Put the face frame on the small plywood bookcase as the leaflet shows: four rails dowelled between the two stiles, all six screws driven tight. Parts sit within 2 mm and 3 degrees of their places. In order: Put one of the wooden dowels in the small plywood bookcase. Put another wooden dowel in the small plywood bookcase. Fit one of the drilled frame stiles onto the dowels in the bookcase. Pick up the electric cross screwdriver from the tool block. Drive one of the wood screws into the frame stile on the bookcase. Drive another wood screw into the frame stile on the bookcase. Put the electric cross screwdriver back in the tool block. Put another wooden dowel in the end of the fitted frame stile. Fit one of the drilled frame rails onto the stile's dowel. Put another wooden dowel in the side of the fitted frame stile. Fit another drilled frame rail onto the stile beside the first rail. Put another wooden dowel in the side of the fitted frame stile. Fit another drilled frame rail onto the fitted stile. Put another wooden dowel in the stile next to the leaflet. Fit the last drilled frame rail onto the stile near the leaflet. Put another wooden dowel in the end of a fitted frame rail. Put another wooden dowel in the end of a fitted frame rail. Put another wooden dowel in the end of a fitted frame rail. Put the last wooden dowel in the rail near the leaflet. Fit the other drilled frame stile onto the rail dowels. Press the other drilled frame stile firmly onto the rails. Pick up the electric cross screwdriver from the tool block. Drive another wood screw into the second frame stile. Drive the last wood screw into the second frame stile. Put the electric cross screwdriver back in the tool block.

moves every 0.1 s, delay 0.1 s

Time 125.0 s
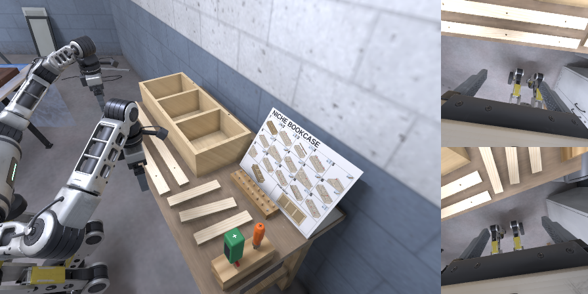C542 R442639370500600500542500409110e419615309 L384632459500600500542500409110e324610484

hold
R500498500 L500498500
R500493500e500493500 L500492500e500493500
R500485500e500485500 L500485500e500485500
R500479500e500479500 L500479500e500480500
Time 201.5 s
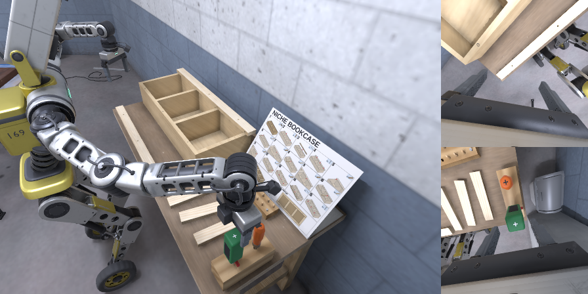C542 R510646328500600500552499415066e440608340 L374640534500600500459500409110e304594551

R500529500501500500500
R500531500
R500530500
R500528500
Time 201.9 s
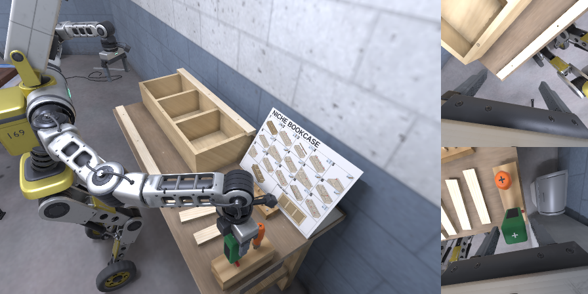C542 R510657327500600500552500415066e439612338 L374640534500600500459500409110e304594551

R500523500
R500517500
R500510500
R500506500
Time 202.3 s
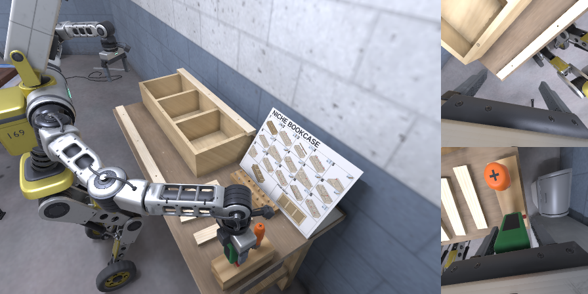C542 R510668327500600500552500415066e438615337 L374640534500600500459500409110e304594551

hold
hold
hold
R500500500500500500460
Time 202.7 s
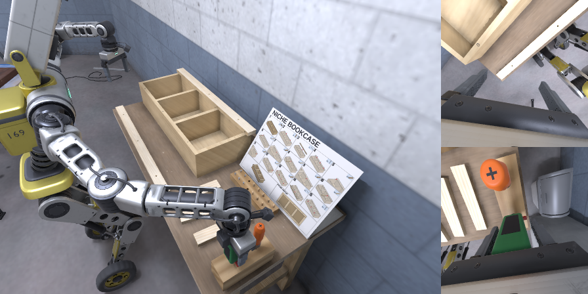C542 R510669327500600500552500415066e438615337 L374640534500600500459500409110e304594551

R500500500500500500460
R500500500500500500460
R501500500500500500490
R501498500500500500490
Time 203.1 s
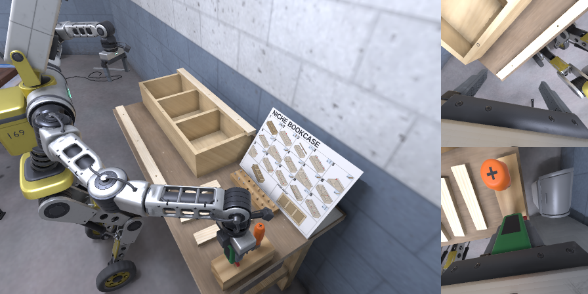C542 R510669327500600501552501415042e438615338 L374640534500600500459500409110e304594551

R500495500499500500490
R500488500
R500479499
R500471500
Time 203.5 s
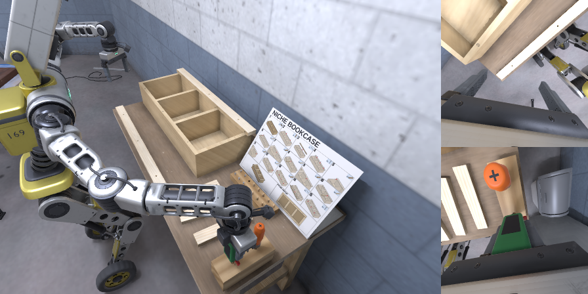C542 R510666327500600500552500415042e438615338 L374640534500600500459500409110e304594551

R500464500
R500461501
R500461502
R501468509
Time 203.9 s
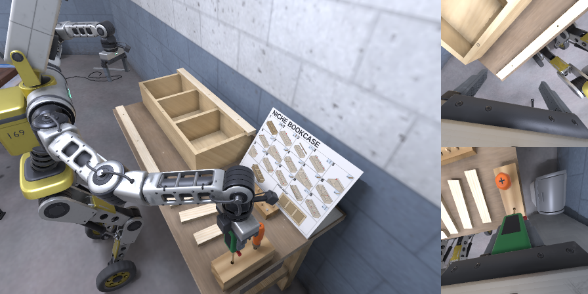C542 R510651327500600500552500415042e439611339 L374640534500600500459500409110e304594551

R502477520
R503489532500500500500
R504499542e500500502
R504505547
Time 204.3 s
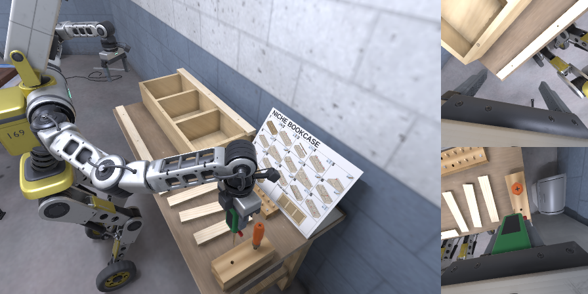C542 R511643338500600500552500415042e441608342 L374640534500600500459500409110e304594551

R504506549
R504507550
R504506551
R504506550
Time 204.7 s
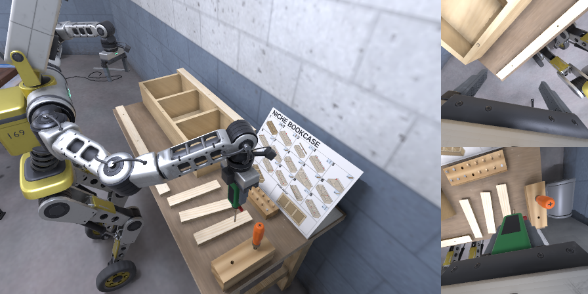C542 R512646359500600500552500415042e444610345 L374640534500600500459500409110e304594551

R504506550
R504506549
R505506549
R505506549500501500500
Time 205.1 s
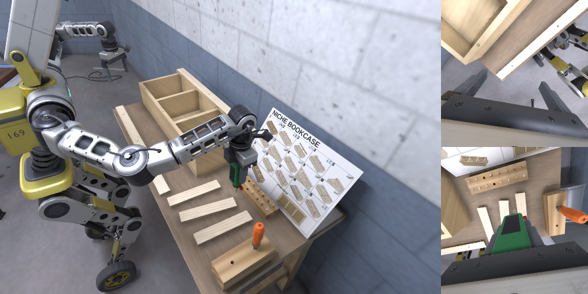C542 R514649381500600500552500415042e449611353 L374640534500600500459500409110e304594551

R504506550
R504506550
R504506549
R505505548
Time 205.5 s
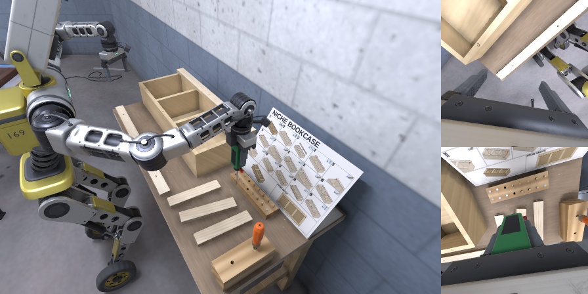C542 R516653406500600500551500414042e455613372 L374640534500600500459500409110e304594551

R505505547e505496540
R503504539e503495535
R502502527e501497526
R502501515e500498515
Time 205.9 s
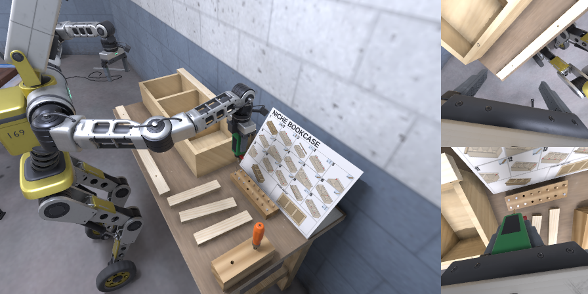C542 R518655423500600500551500414042e456611387 L374640534500600500459500409110e304594551

R501500506
hold
hold
R498502499
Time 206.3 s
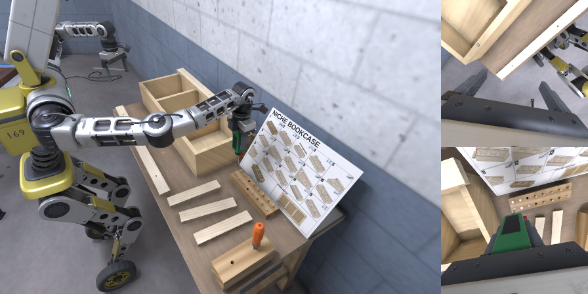C542 R518655424500600500551500414042e456611389 L374640534500600500459500409110e304594551

R496505499
R496509498
R496510498
R497510499
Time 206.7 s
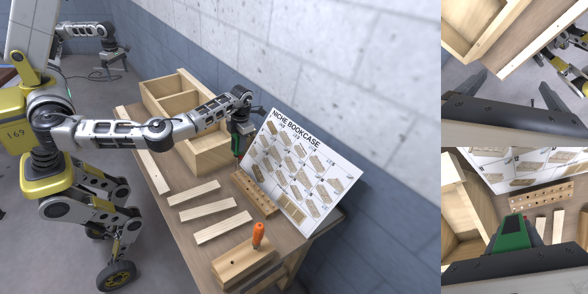C542 R517659424500600500551500414042e456613386 L374640534500600500459500409110e304594551

R499508500
R500505500
R500503500
R500504500
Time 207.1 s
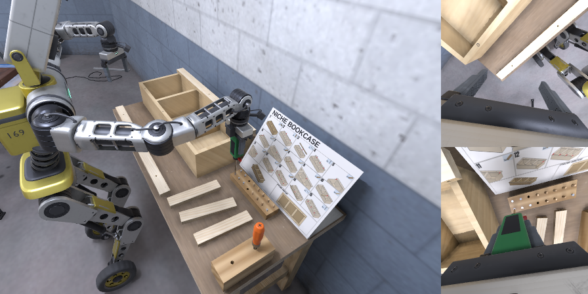C542 R516661424500600500551500414042e456615385 L374640534500600500459500409110e304594551

hold
hold
hold
hold
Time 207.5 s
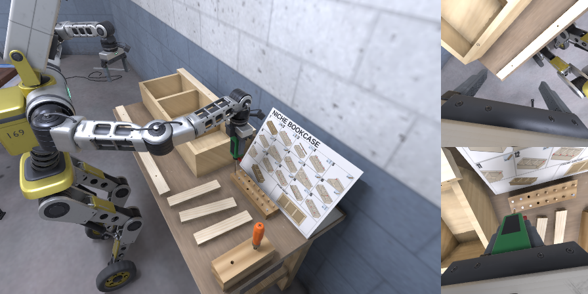C542 R516661424500600500551500414042e456615385 L374640534500600500459500409110e304594551

R500503499
R500500499
R500495499
R500489500
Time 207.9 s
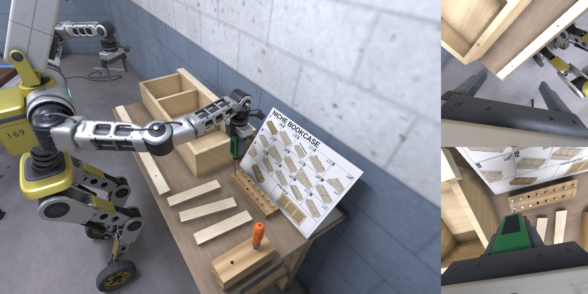C542 R516661423500600500551500414042e456615385 L374640534500600500459500409110e304594551

R500482501
R500478501
R500477500
R500480500
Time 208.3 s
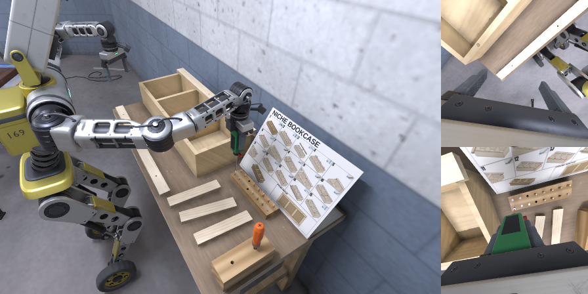C542 R516654424500600500551500414042e456612386 L374640534500600500459500409110e304594551

R500484500
R499491500
hold
hold
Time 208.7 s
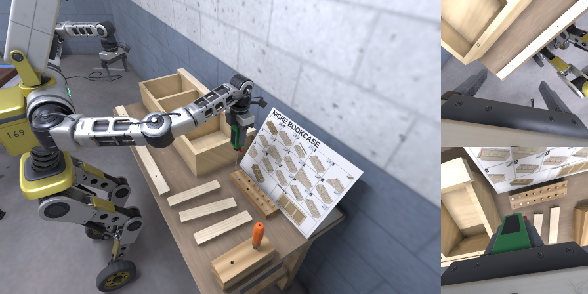C542 R516649424500600500551500414042e456609387 L374640534500600500459500409110e304594551

hold
R499495493
R499490485
R498482473
R496476464
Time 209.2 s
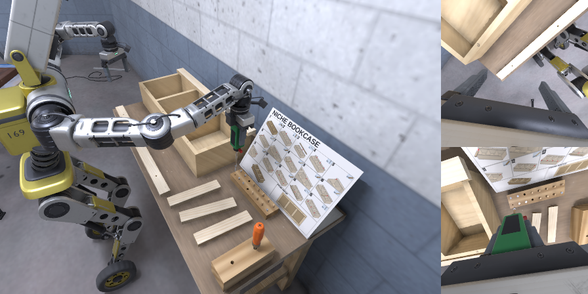C542 R516647420500600500551500414042e456609384 L374640534500600500459500409110e304594551

R495472459e494490468
R495471457e494487471
R495471457e493487474
R495471457
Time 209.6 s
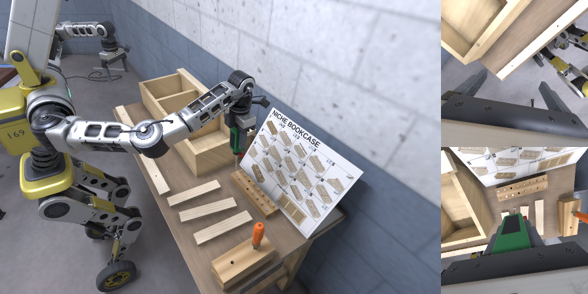C542 R514636403500600500551500414042e454605371 L374640534500600500459500409110e304594551

R495472457
R496472457e491481482
R496472458e490476484
R496474461500500500500e489477487
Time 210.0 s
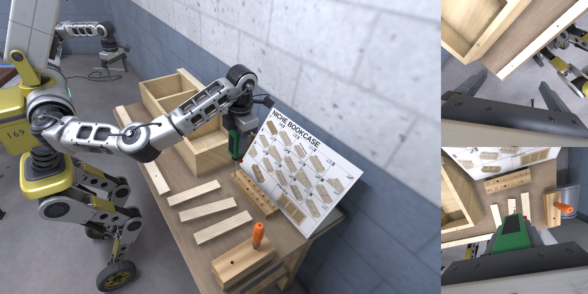C542 R512623382500600500551500414042e450596360 L374640534500600500459500409110e304594551

R496480471e491482491
R498487481e493488495
R499493491
hold
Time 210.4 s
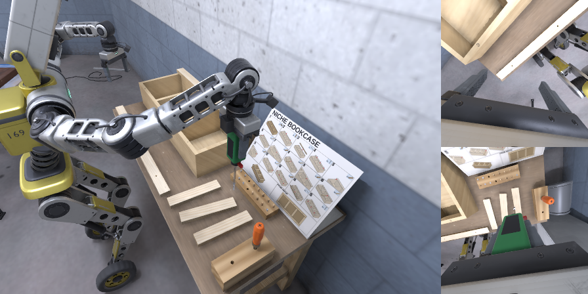C542 R511616371500600500551500414042e447591357 L374640534500600500459500409110e304594551

hold
hold
hold
hold
B500500505
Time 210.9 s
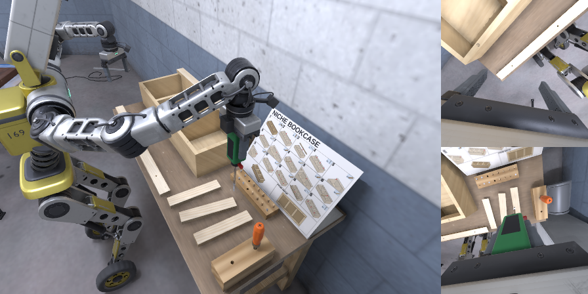C542 R511615370500600500551500414042e447590357 L374640534500600500459500409110e304594551

B500500514
B500500524
R500498501 L499500501 B500500533
B500500542
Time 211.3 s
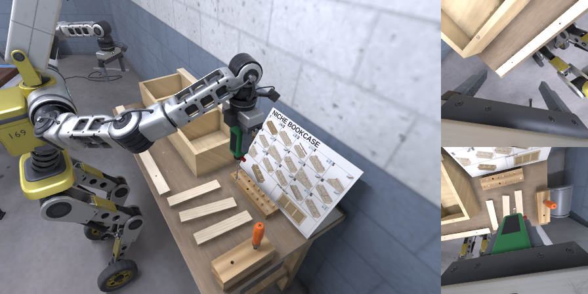C542 R514615379500600500556500417042e450590361 L368640536500600500464500407110e299594549

R500499502 L499500500 B500500551
B500500558
R499499501500499500500 B500500564
R499498500 L499500500 B500500570
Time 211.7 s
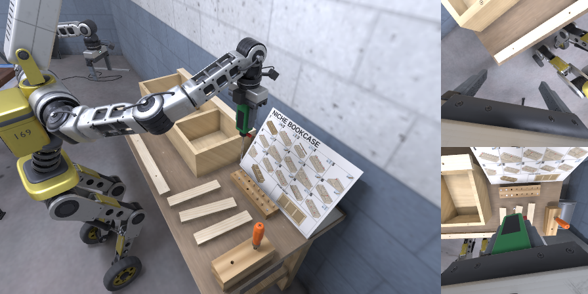C542 R520615413500600500571500429042e461590384 L347640539500600500482500402110e275594538

B500500574
R500498501 B500500577
B500500579
B500500580
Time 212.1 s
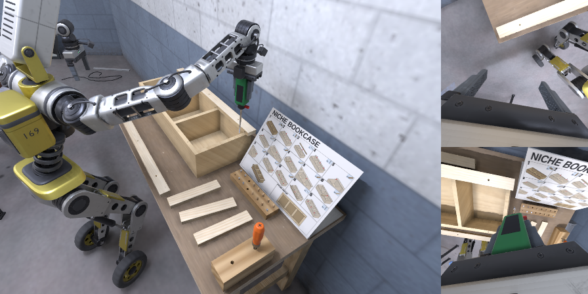C542 R519615449500600500584500445042e466590406 L324640537501600500503500400110e257594525

B500500579
B500500577
B500500574
B500500569
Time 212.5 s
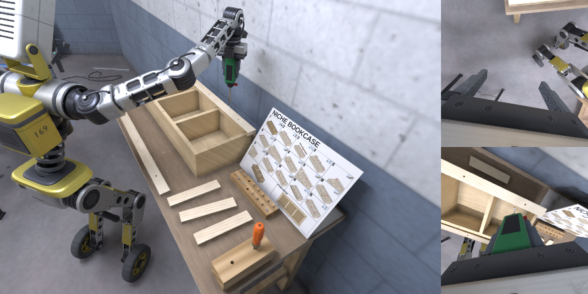C542 R509615491500600500594500467042e468590437 L299640530501600500526500404110e236594502

B500500564
R500499499 B500500558
L500500500 B500500550
R500499499 B500500542
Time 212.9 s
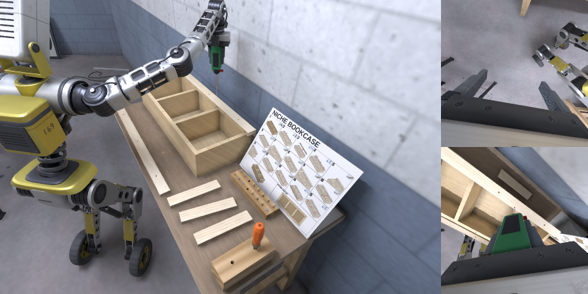C542 R494615521500600500599500485042e463590461 L280640520500600500544500410110e223594479

B500500533
R500499499 B500500524
L501500500 B500500514
R501499498 L501500501 B502500507
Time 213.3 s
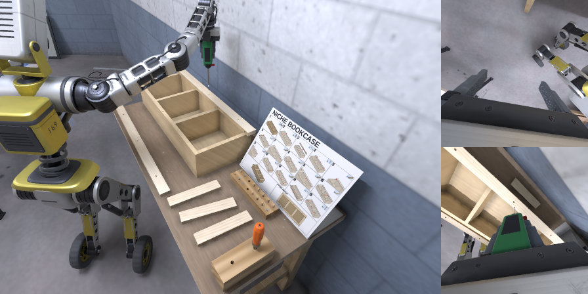C542 R485615534500600500600500495042e459590473 L272640514500600500552500415110e219594466

B510500513
B524501530
R498499504 L499501501 B537502548
R497499505 B545502558
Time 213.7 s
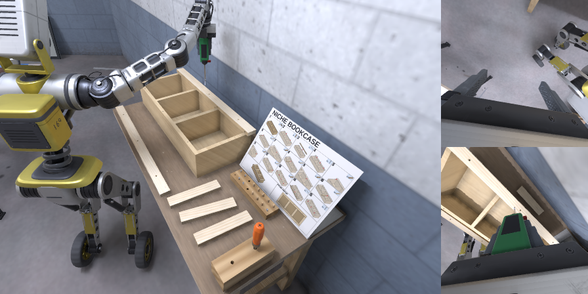C542 R478615549499600500600501501042e458591484 L267639516500600501558501418110e217594465

R498499502 B546502559
L499500499 B541502553
B531501540
L500499499 B517501523
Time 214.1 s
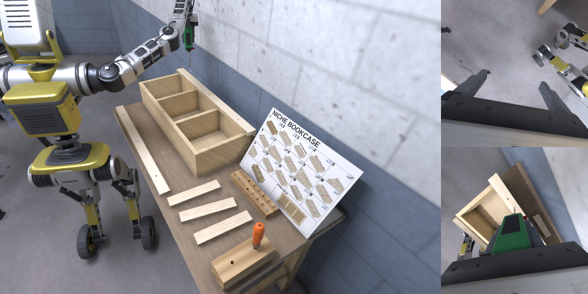C542 R454615591500600499598500518042e445590523 L252640521500600500571500429110e212594462

R502498497
R503498496
L501500499
hold
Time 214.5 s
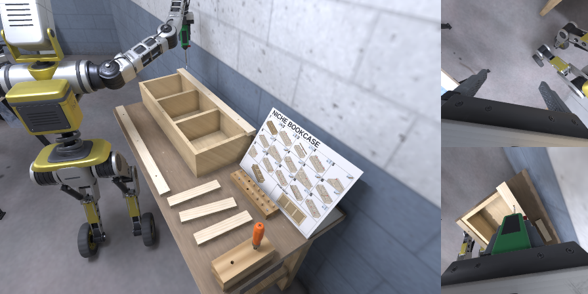C542 R451615595500600500598500520042e441590531 L250639521500600500572500431110e211594461

hold
hold
hold
hold
R499502500
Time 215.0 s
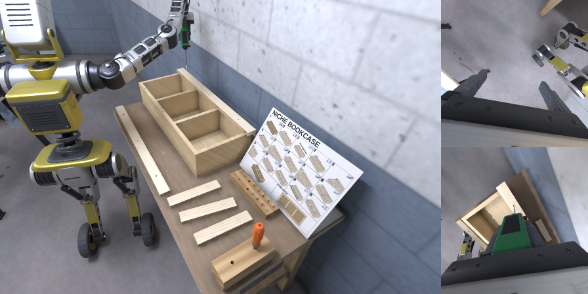C542 R451615595500600500598500520042e441590530 L250640521500600500572500431110e211594461

R498505501
R497507501
R497507501
hold
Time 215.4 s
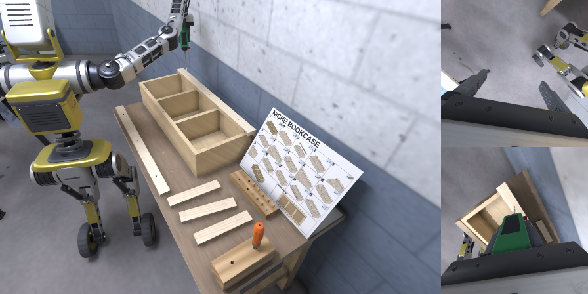C542 R450618596500600500598500520042e443592530 L250640521500600500572500431110e211594461

hold
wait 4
R499498499
hold
hold
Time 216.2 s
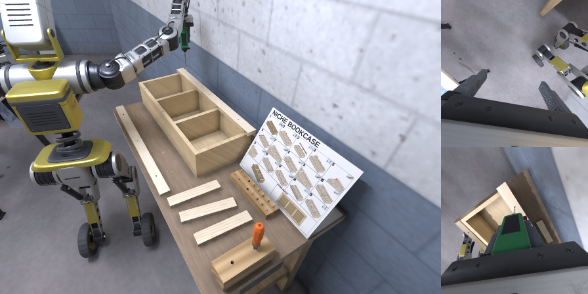C542 R450619596500600500598500520042e443592530 L250640521500600500572500431110e211594461

hold
R500502499
R501505498
R501507498
R501508498
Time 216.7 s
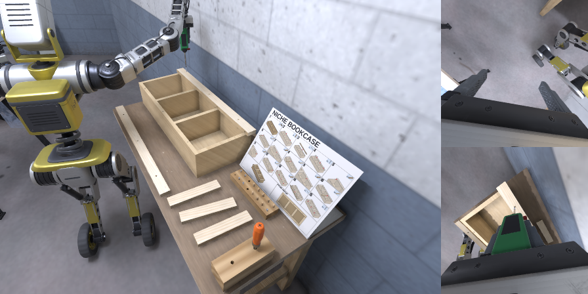C542 R450620595500600500598500520042e444593529 L250640521500600500572500431110e211594461

R501508498
R500507499
R500504500
R500502500
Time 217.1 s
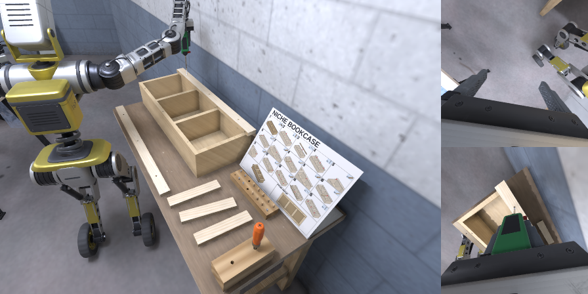C542 R450624595500600500598500520042e446595528 L250640521500600500572500431110e211594461

hold
hold
hold
R499500500
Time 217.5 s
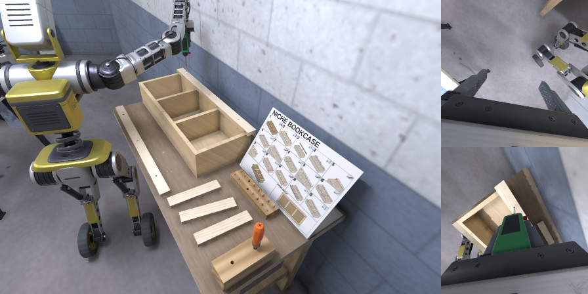C542 R450624595500600500598500520042e446596528 L250640521500600500572500431110e211594461

R500503500
R500505500
R500506499
R500506499
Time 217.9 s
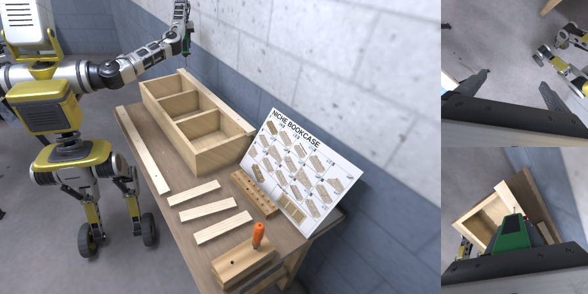C542 R450626595500600500598500520042e446597527 L250640521500600500572500431110e211594461

R500505500
R500505500
R499506500
R500508500500501500500
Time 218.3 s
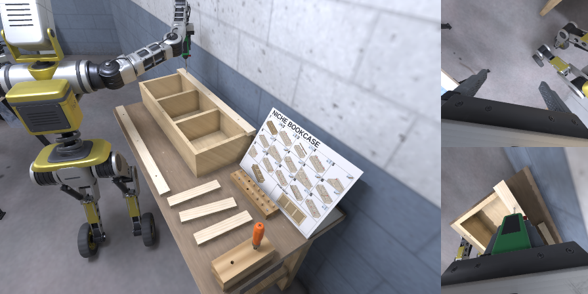C542 R450628595500600500598500520042e447598527 L250640521500600500572500431110e211594461

R501511500
R501514501
R502516501
R502516501
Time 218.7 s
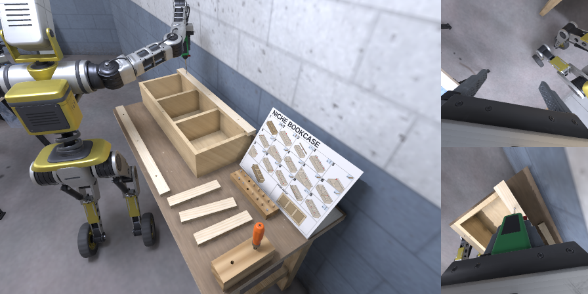C542 R449629594500600501598499520042e448598526 L250640521500600501572500431110e211594461

R502517501
hold
R502517502
R502518502
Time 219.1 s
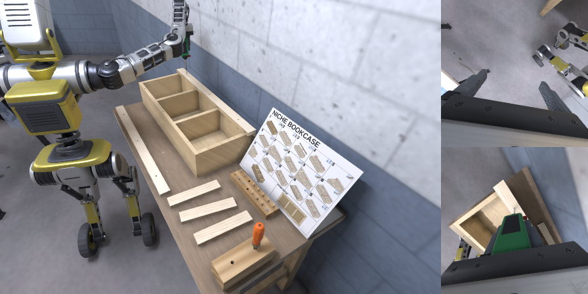C542 R449629594501600501598499520042e448599526 L250640521500600501572500431110e211594461

hold
hold
hold
R502517501
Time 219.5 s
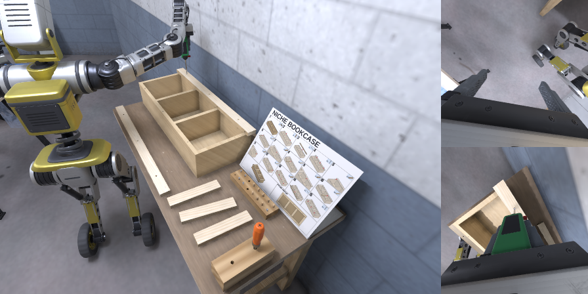C542 R449629594501600501598498520042e448599526 L250640521500600501572500431110e211594461

R502517501
R502518502
hold
hold
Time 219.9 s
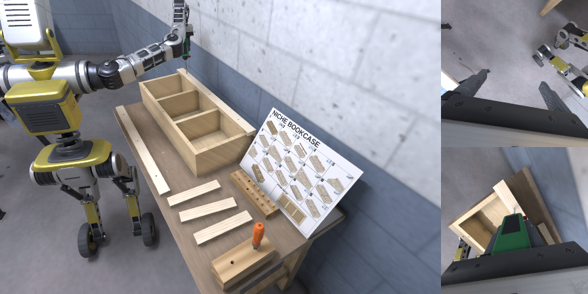C542 R450630594501600501598498520042e448599526 L250640521500600501572500431110e211594461

hold
R502518501
hold
hold
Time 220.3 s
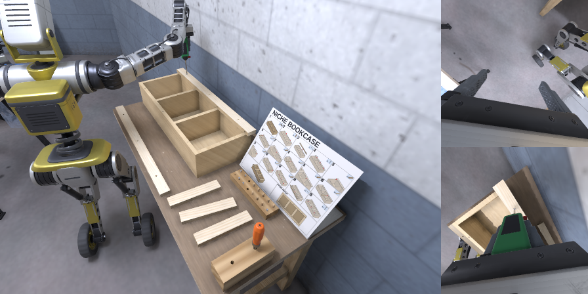C542 R449630594501600501598498520042e448599526 L250640521500600501572500431110e211594461

R502518502
hold
R502518502
hold
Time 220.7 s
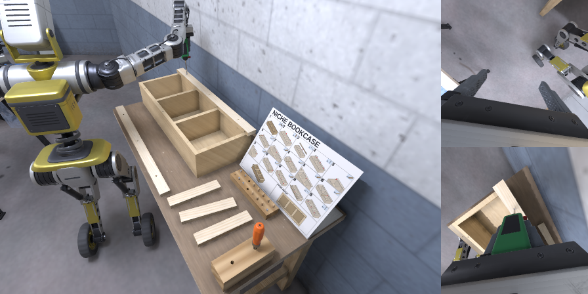C542 R449630594501600501598498521042e448599526 L250640521500600501572500431110e211594461

hold
R502518502
hold
R502518502
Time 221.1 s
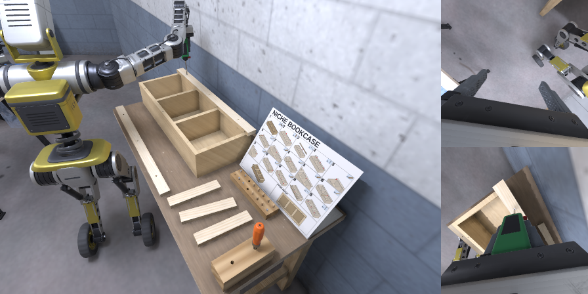C542 R450631594501600501598499521042e448599526 L250640521500600501572500431110e211594461

hold
R502518501
R502518501
R502518502
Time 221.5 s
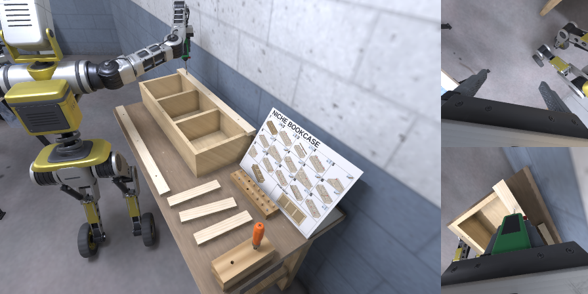C542 R449631594501600501598498521042e448600526 L250640521500600501572500431110e211594461

R502518502
R502518502
hold
R502518502
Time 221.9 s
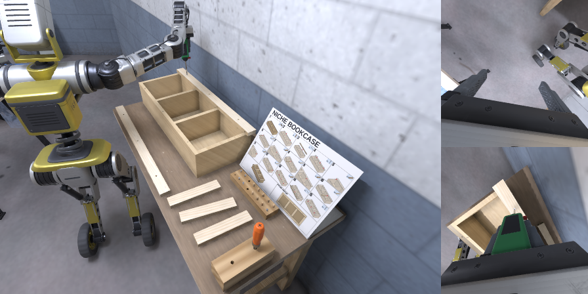C542 R449631594501600501598498521042e448600526 L250640521500600501572500431110e211594461

R502518502
hold
R502518501
hold
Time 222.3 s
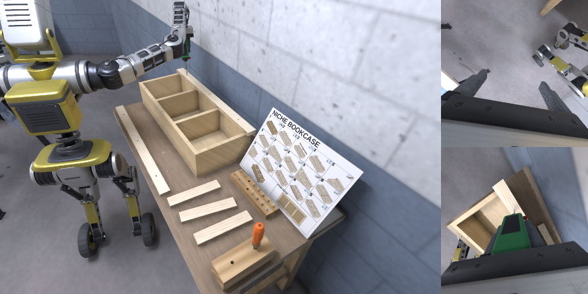C542 R449632594502600501597498523042e449600526 L250640521500600501572500431110e211594461

hold
R503519502
hold
hold
R502515502
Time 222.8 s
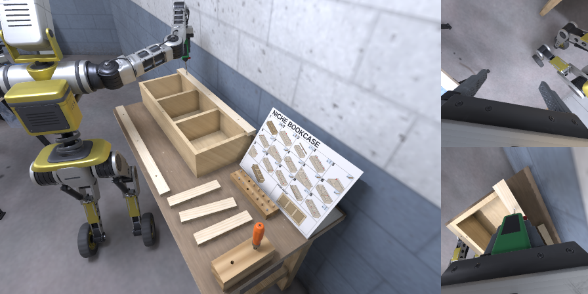C542 R449632594501600501597498523042e449600526 L250640521500600501572500431110e211594461

R503510502
R503500501
R503491500
R506485499
